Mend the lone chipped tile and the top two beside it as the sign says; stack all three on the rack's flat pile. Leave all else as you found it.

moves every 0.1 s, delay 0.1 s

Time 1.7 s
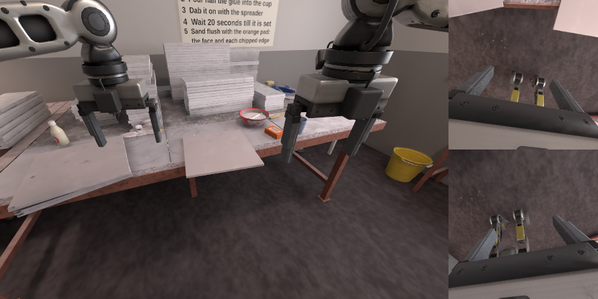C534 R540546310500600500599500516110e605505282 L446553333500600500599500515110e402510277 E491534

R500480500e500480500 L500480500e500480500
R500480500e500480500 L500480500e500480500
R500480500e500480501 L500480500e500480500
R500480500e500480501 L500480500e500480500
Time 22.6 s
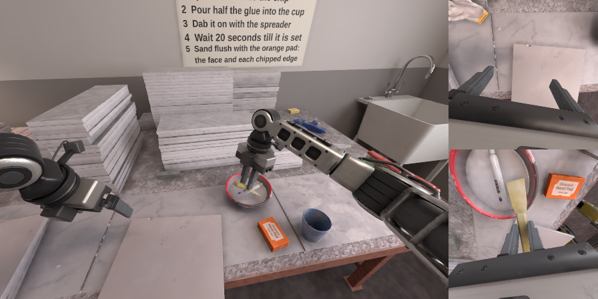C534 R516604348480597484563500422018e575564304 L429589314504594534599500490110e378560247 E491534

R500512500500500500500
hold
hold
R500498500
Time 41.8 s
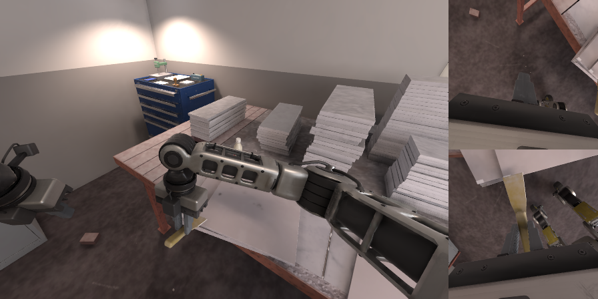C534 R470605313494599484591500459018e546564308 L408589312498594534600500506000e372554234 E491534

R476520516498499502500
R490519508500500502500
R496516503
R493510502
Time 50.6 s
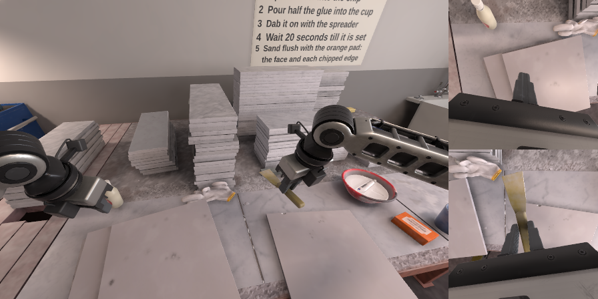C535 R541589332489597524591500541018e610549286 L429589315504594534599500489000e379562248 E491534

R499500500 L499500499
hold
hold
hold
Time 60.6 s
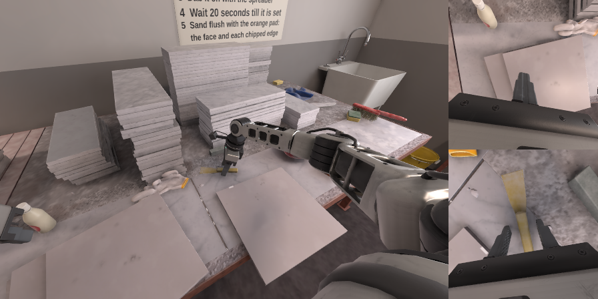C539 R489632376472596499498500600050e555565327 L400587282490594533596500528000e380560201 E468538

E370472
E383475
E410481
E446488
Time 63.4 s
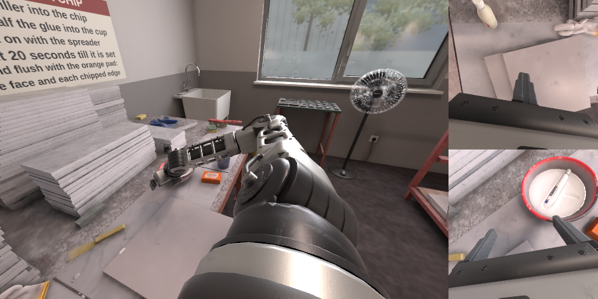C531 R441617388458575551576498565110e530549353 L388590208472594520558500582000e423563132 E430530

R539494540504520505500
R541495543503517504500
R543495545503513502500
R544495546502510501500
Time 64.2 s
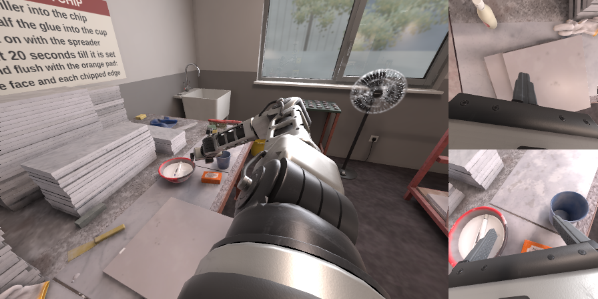C531 R478612427479567571596500529110e539538351 L388590208472594520558500582000e423563132 E430530

R545494546502508500500
R542495543502508500500
R526497527502505501500
R509498510
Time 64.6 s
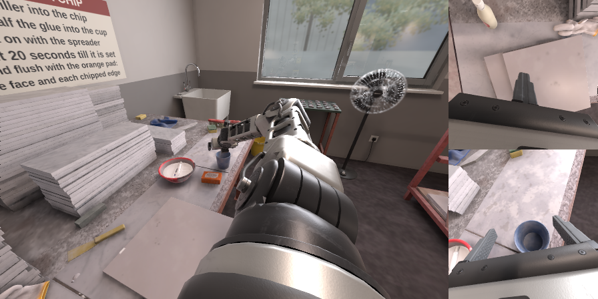C531 R496610445486565575598500518110e538539351 L388590208472594520558500582000e423563132 E430530

R500500500
hold
hold
hold
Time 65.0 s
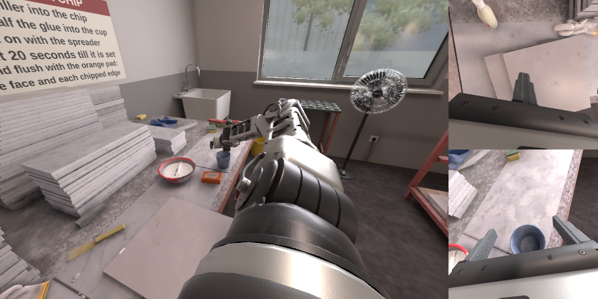C531 R497610446486564575598501517110e538539351 L388590208472594520558500582000e423563132 E430530

hold
hold
R499500500
hold
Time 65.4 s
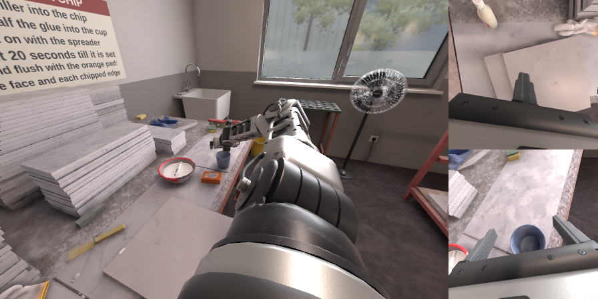C531 R497610446486564576598500517110e538539351 L388590208472594520558500582000e423563132 E430530

hold
hold
R500515501
R499529502
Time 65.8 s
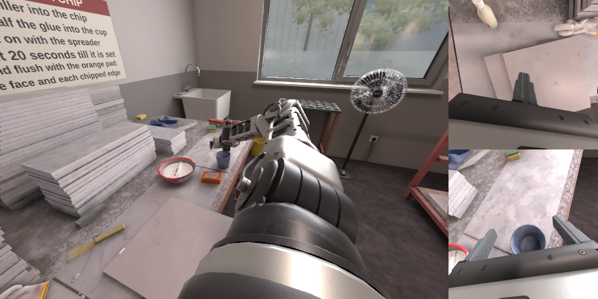C531 R497610446486564576598501517110e538539351 L388590208472594520558500582000e423563132 E430530

R499532501
R500525500
R501523500
R500521500
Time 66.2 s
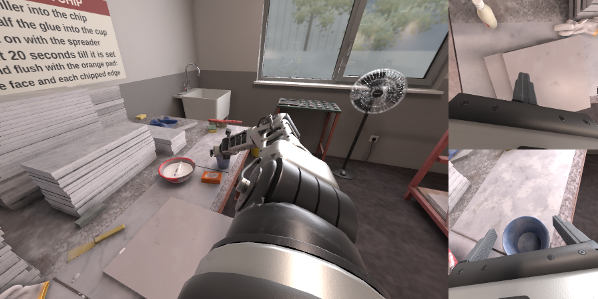C531 R497623446486564575598501517110e534548352 L388590208472594520558500582000e423563132 E430530

R500514500
hold
hold
hold
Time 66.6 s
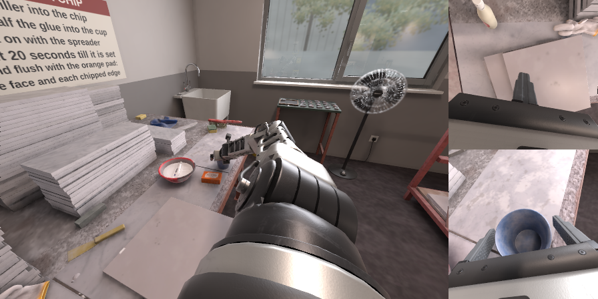C531 R497628446486564576598500517110e532553351 L388590208472594520558500582000e423563132 E430530

R500499500500500499497
hold
R500500500500500500497
hold
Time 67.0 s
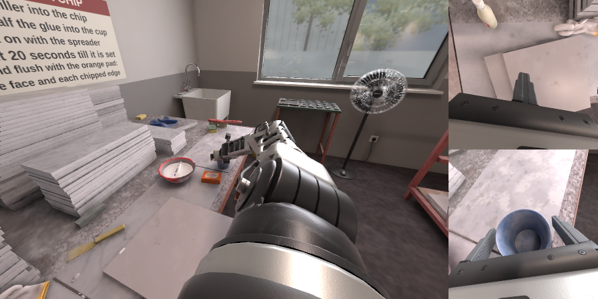C531 R497627446487564576598500517104e532553352 L388590208472594520558500582000e423563132 E430530

R500500500500500500497
R500500500
R500500500500500500497
hold
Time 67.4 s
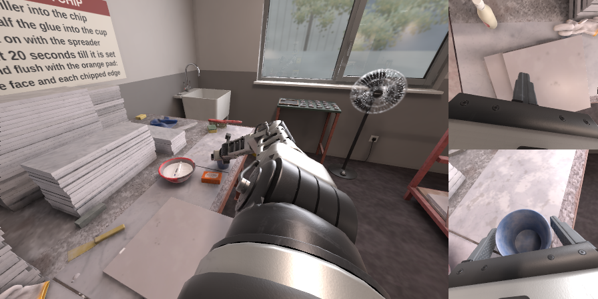C531 R497628446487564576598500517098e532553351 L388590208472594520558500582000e423563132 E430530

R500500500500500500497
hold
R500500500500500500497
hold
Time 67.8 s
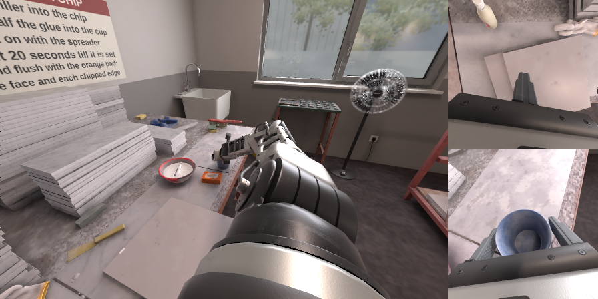C531 R497628446487564576598500517092e532553351 L388590208472594520558500582000e423563132 E430530

R500500500500500500497
hold
R500500500500500500497
hold
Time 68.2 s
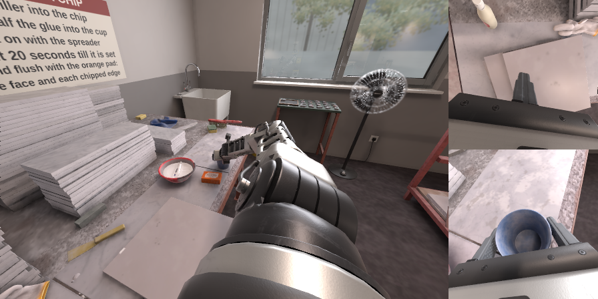C531 R497628446487564576598500517086e532553351 L388590208472594520558500582000e423563132 E430530

R500500500500500500497
hold
R500500500500500500497
hold
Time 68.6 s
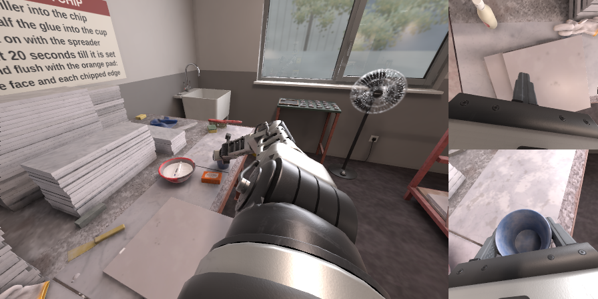C531 R497628446487564576598500517080e532553351 L388590208472594520558500582000e423563132 E430530

R500500500500500500497
hold
hold
hold
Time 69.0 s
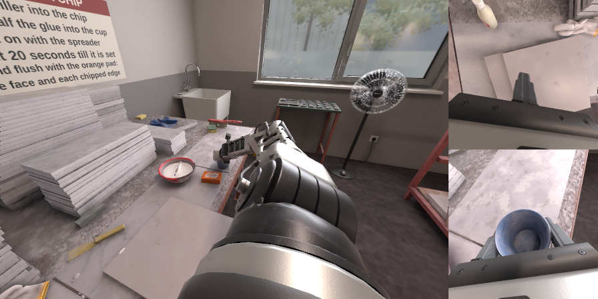C531 R497628446487564576598500517078e532553351 L388590208472594520558500582000e423563132 E430530

hold
hold
hold
hold
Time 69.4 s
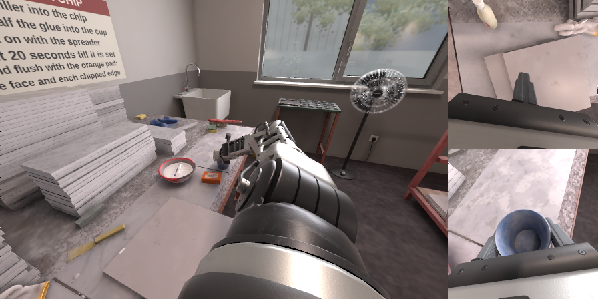C531 R497628446487564576598500517078e532553351 L388590208472594520558500582000e423563132 E430530

hold
R501500501
hold
R500500500
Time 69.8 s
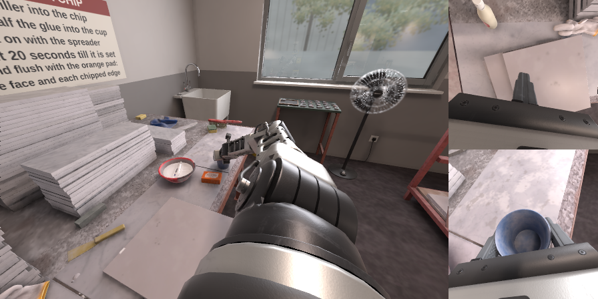C531 R497628447487564576598500517078e532553351 L388590208472594520558500582000e423563132 E430530

hold
E502501
E518508
E547521
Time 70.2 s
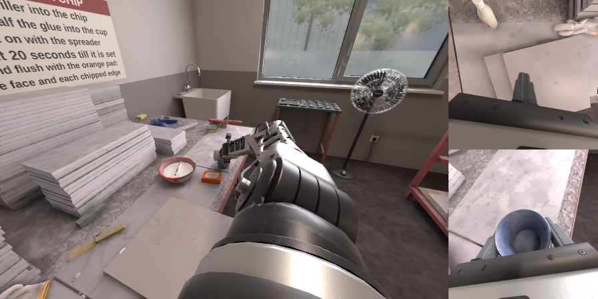C531 R498628447487564576599500517078e533553351 L388590208472594520558500581000e422563132 E430530

E581536
E611549
E628556
E629557
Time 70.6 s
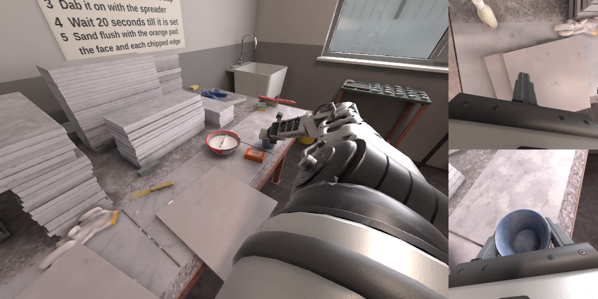C540 R572624435514564575598500482078e573549333 L388587248481594528582500557000e395560165 E450539

E614550
E584537
hold
hold
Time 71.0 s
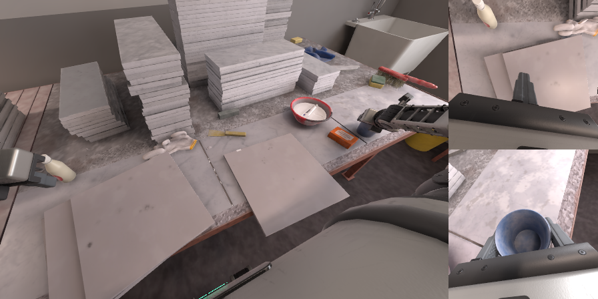C551 R657620382546564561580500440078e612545291 L409583298495594534599500514000e377555220 E477550

hold
hold
hold
hold
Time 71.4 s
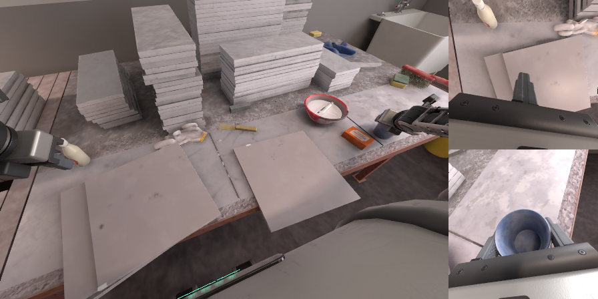C552 R664619375549564559577500437078e615545286 L412582302497594534600500510000e377555226 E479552

hold
R500483500
R498468500
R488462497500498500500
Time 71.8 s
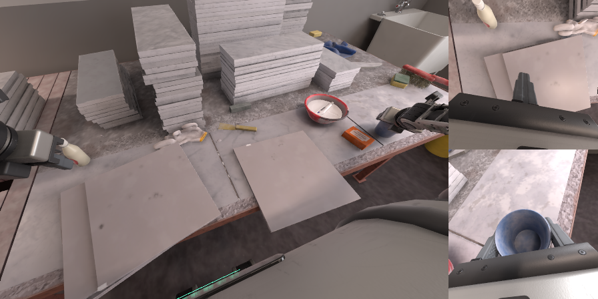C552 R664615375549564559577500437078e615543286 L412582302497594534600500510000e377555226 E479552

R472469494500495501500
R456480491500492500500
R444492488500490500500e506477485
R437499486500489500500e504484486
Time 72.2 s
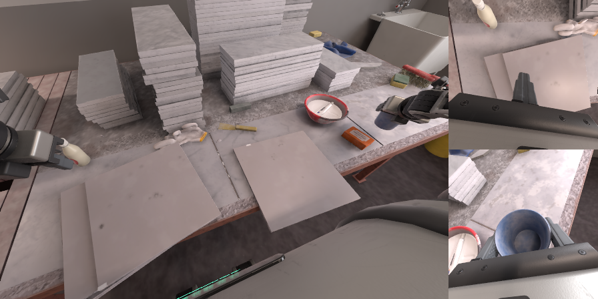C552 R649604372543564563583499444078e619527280 L412582302497594534600500510000e377555226 E479552

R436500486500489500500
R435502486500489500500
R434501487500488501500
R434501486500488501500
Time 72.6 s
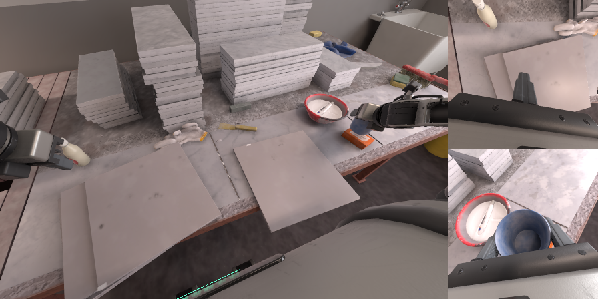C552 R622603366532564570591500458078e620522275 L412582302497594534600500510000e377555226 E479552

R435500486500488500500
R435500486500488500500
R434500486500488500497
R434501486500489500500
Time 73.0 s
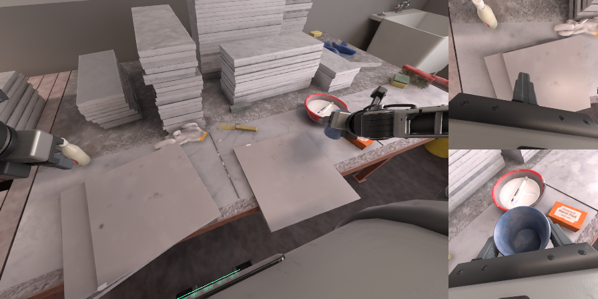C552 R594603360520564574597500475077e620522276 L412582302497594534600500510000e377555226 E479552

R435501486500489500500
R435500486500488500500
R435500485500488500500
R435501485500488500500
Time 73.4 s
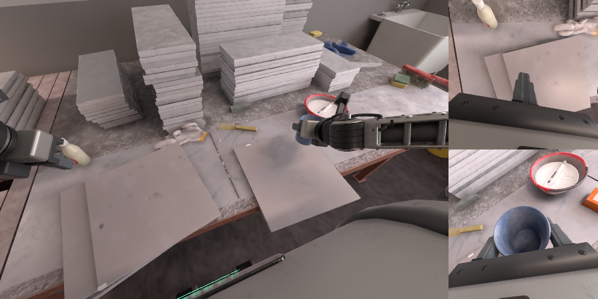C552 R565603353507564577600500492077e618532282 L412582302497594534600500510000e377555226 E479552

R435500485500488501500
R435500485500489501500
R435500485500489500500e471541525
R435500485500488500500e466537526
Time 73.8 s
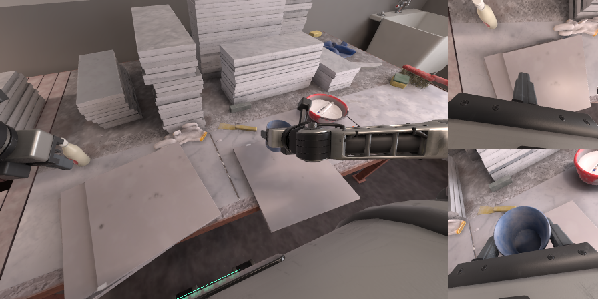C552 R537604347494564576600500508077e611548290 L412582302497594534600500510000e377555226 E479552

R434500485500488500500
R435501484500488500500
R436501485500489500500
R443505486500490500500e456525515
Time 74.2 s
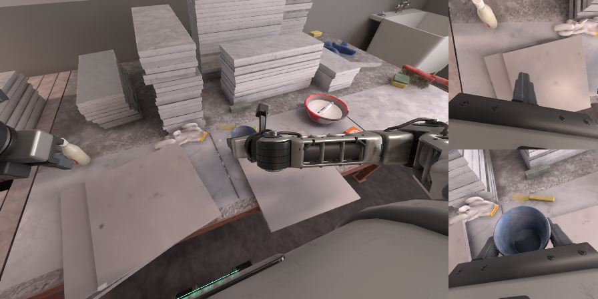C552 R509604340480564574597500526077e595565301 L412582302497594534600500510000e377555226 E479552

R453512488500491501500e464519509
R473524493e480515500
R491534497499498500500
R500532499
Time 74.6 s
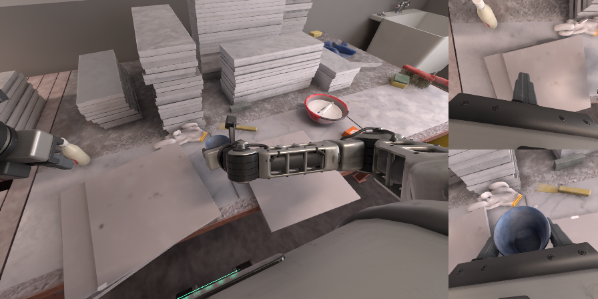C552 R493611336473564572594500535077e580574305 L412582302497594534600500510000e377555226 E479552

R500523500
R500512500
R500504500500500500531
hold
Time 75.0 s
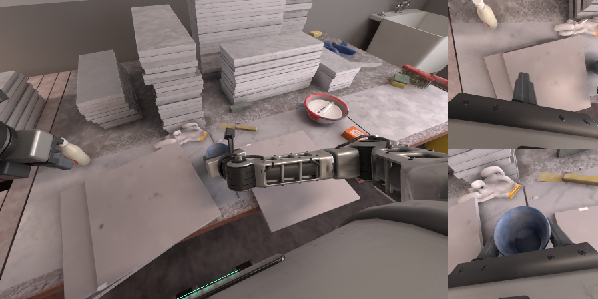C552 R493619336473564572594500535077e579577302 L412582302497594534600500510000e377555226 E479552

hold
hold
hold
hold
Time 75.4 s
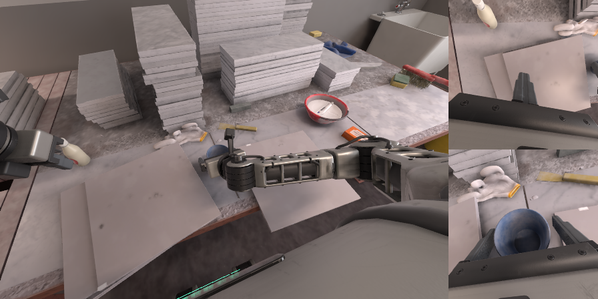C552 R493619336473564572593500535108e579577302 L412582302497594534600500510000e377555226 E479552

E508497
E531490
E564480
E597469
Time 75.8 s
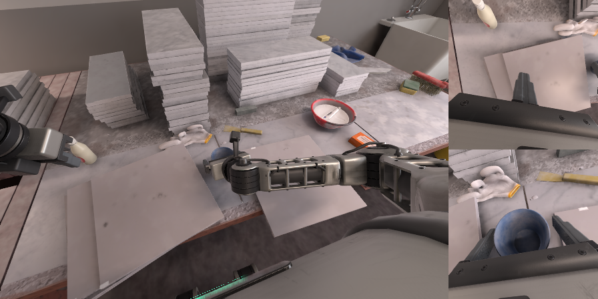C551 R500620336478564573596500529108e584578296 L417582307499594534600500503000e377555234 E483550

E622461
E633458
E627459
E606466
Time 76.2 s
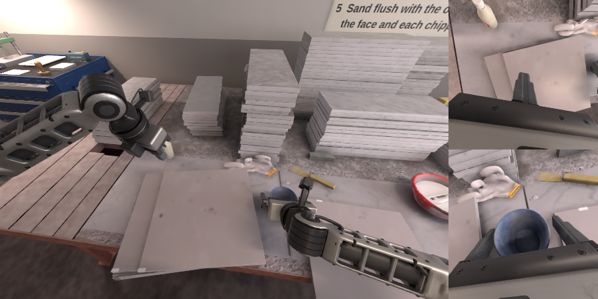C542 R551623321516564575598500479108e605581245 L464586336516594530589500454000e394559291 E512541

E572477
hold
hold
hold
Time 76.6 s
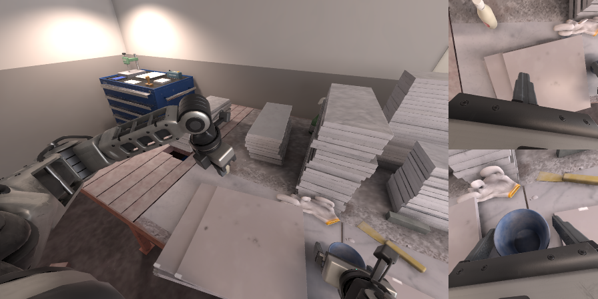C536 R577625299538564566587500450108e605583211 L499588340524594524571500429000e418561319 E530535

hold
hold
hold
R500497500 L500499503500502501517
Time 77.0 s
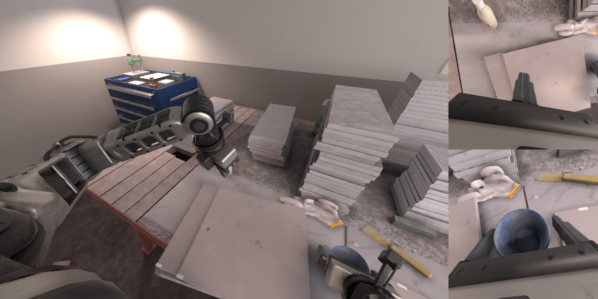C536 R578625299539564566586500449108e605583210 L500588340524594524570500428000e419561320 E530535

R500481500 L501494519498512503500
R502463499e509487505 L503488536496522506526
R507456495495498502500e517477502 L503487544496527508500
R515457490490495504500e521470495 L502490544496528509510
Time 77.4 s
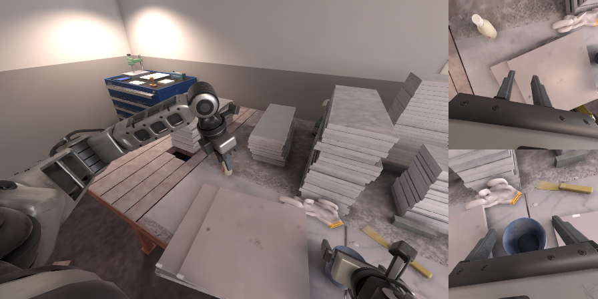C536 R578615298538565566586500450108e607581211 L501585351523596515553501415033e423559322 E530535

R525460482483492507500e520469484 L502497543497527509500
R532462476478489509500e516473477 L502505542498526508507
R535461472475487511500e513475480 L501515543499526509500
R536460471474486511500 L501524546500527509506
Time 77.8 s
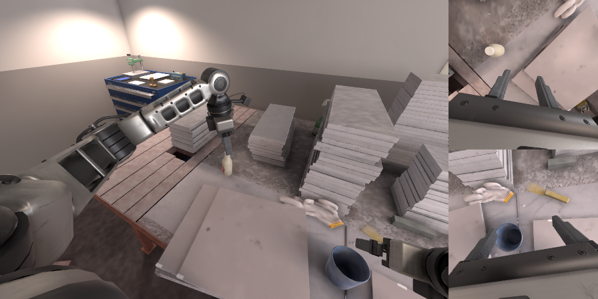C536 R589598290523584550592497462108e615568205 L502585369514599502515500401050e436554328 E530535

R524471480482490509500 L501527542501525508500
R509488492 L501526537501522508500e537486503
L500524533502519507500e540485503
L500514522502512504500
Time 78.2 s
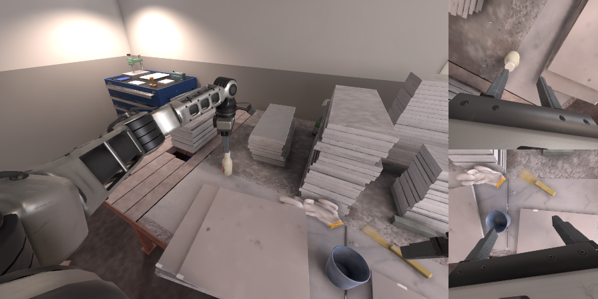C536 R597588283509594533596500473108e619560202 L502596386503600499480499402056e453550331 E530535

L499506508
hold
hold
L501513505
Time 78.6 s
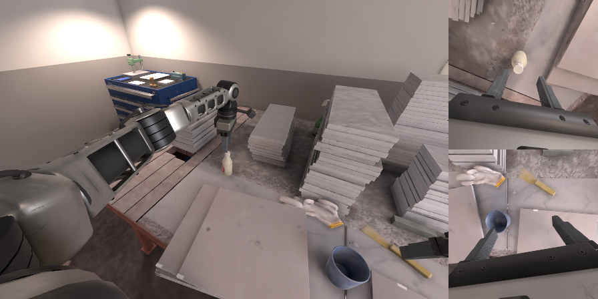C536 R597588283509594533596500473108e619560202 L502598390500600500473500404056e460547331 E530535

L501525509
L501528507
L500523503
L500513500
